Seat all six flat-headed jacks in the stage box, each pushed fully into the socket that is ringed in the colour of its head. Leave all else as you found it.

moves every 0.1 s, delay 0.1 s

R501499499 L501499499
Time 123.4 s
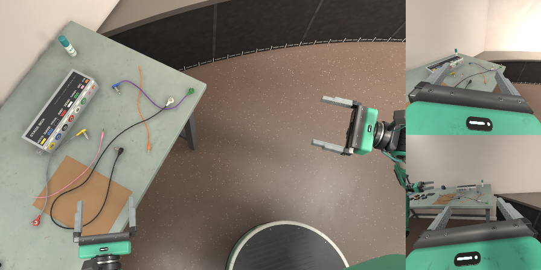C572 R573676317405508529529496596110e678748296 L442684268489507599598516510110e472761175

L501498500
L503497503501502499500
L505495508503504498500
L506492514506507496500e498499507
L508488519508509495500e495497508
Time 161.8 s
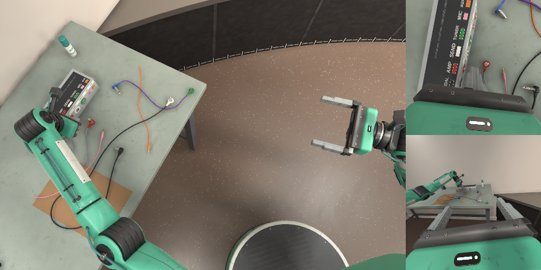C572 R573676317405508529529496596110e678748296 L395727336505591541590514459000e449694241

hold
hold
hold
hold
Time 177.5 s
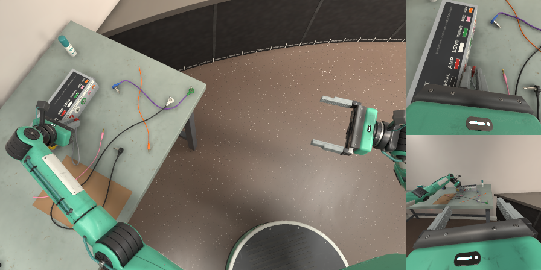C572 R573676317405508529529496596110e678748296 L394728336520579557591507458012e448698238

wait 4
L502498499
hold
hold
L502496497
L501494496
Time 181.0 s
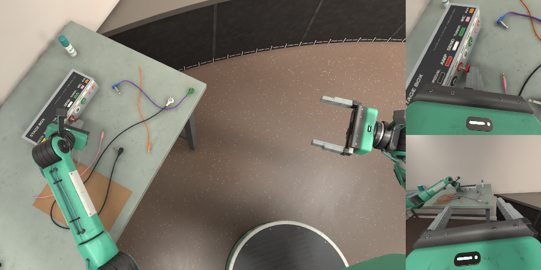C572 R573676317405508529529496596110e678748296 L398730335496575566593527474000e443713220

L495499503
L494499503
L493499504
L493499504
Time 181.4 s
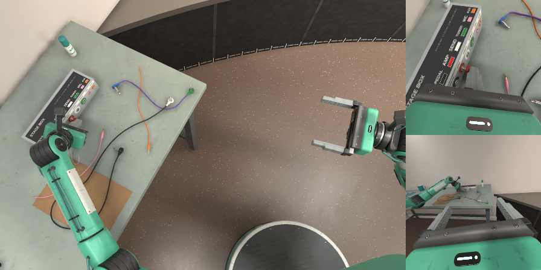C572 R573676317405508529529496596110e678748296 L397730336497575566593526474000e443712222

L493499504
L493499504
L494499504
L495499503
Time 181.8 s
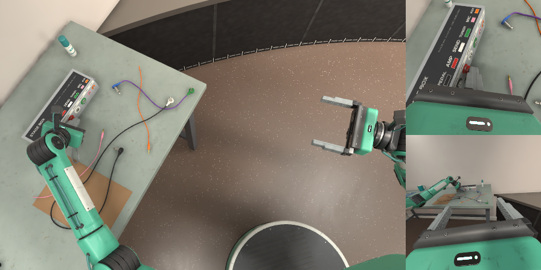C572 R573676317405508529529496596110e678748296 L395730337497575566593526474000e444711224

L494499503
hold
L500500500500500500500
L500500500501499501500
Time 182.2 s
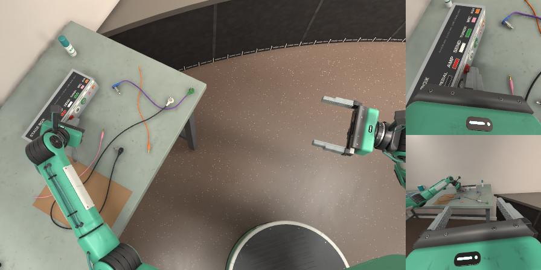C572 R574676317405508529529496596110e678748296 L394730337498576565593526473000e444710225

hold
hold
hold
L499500501
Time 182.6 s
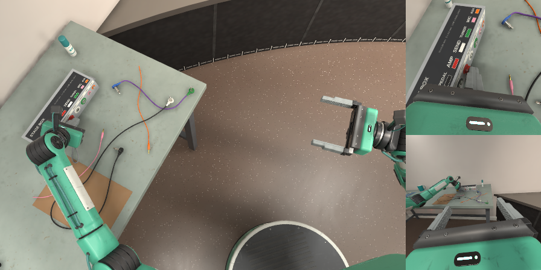C572 R573676317405508529529496596110e678748296 L394730337497575566593526474000e444711224

L499499501
L502499499
L506498497
L513493493499499501500
L519485488497500500517
L524475484494500499500
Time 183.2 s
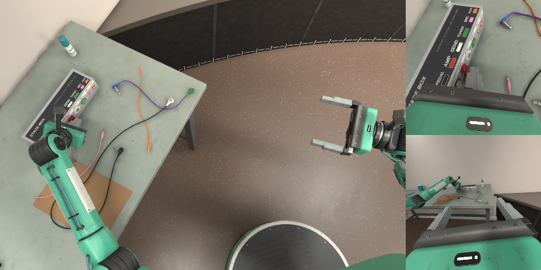C572 R573676317405508529529496596110e678748296 L398729336496576565593527474000e443711220

L527468482490501498500
L531466478487501497500
L535469474485501497500
L539479469483502496500
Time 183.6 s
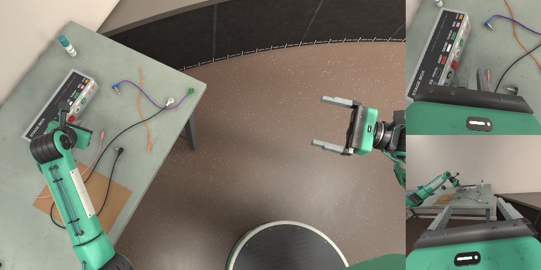C572 R573676317405508529529496596110e678748296 L408718329499583555593521471017e441707218

L541490467482502496500e497491498
L540505469481502496500e499497498
L536516472481502496500e501502501
L527519479485501496500e502505502
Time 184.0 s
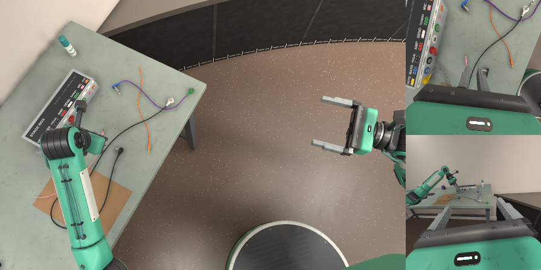C572 R573676317405508529529496596110e678748296 L424714316503594533593509465017e439704216

L516515487490501497500e502504503
L508508494
L503502497498500499500
L501499499499500500500
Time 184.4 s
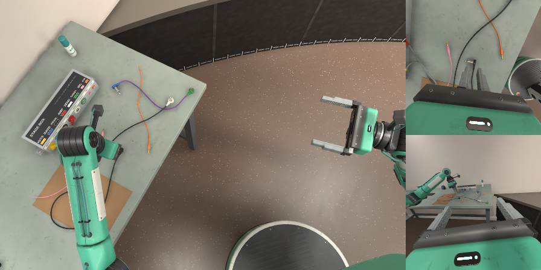C572 R573676317405508529529496596110e678748296 L431721310508598518593500463017e440706216

hold
hold
L502503500499500501500
L503509501498500501500
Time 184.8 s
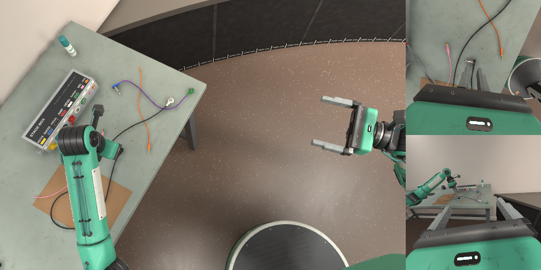C572 R573676317405508529529496596110e678748296 L431721310508598517593499463017e440706217

L504517502497500502500
L504522503496499503500
L504521502497499503500
L503516502498500502500
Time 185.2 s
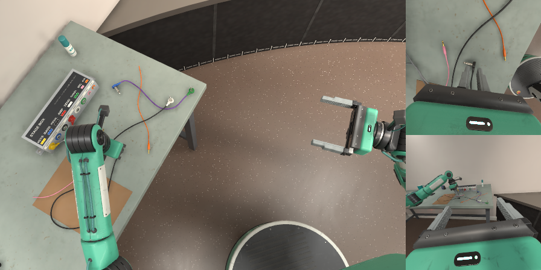C572 R573676317405508529529496596110e678748296 L432728311505599513593500464017e441708218

L502511500
L501507500
hold
hold
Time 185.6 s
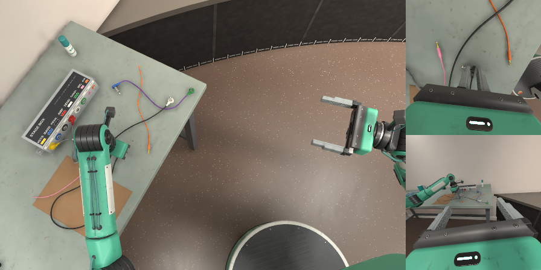C572 R573676317405508529529496596110e678748296 L433734312503599511593501464017e442710218

L502498499500500500483
hold
hold
hold
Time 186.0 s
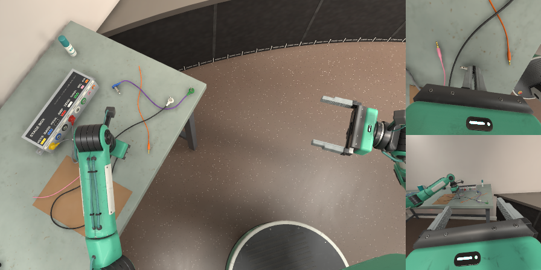C572 R573676317405508529529496596110e678748296 L433734312504599511593501464006e442710218

L500499500
hold
hold
hold
